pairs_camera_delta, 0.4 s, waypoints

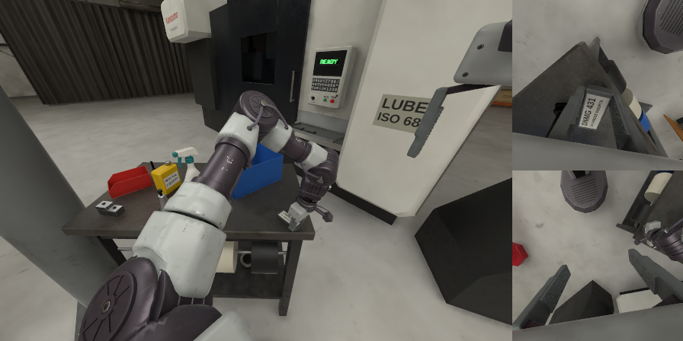R 274 -11 215, 0 86 52, -62 -40 67, 104. L 152 213 657, -11 77 62, -77 33 -55, 41. Camera 541, 0 -85 -52

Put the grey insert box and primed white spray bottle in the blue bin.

R: position x=+0 y=+0 z=-1 rotation rx=+0.1 ry=+0.0 rz=+0.0 | L: position x=-45 y=-68 z=-13 rotation rx=+0.0 ry=+3.8 rz=+2.1 grip=-11
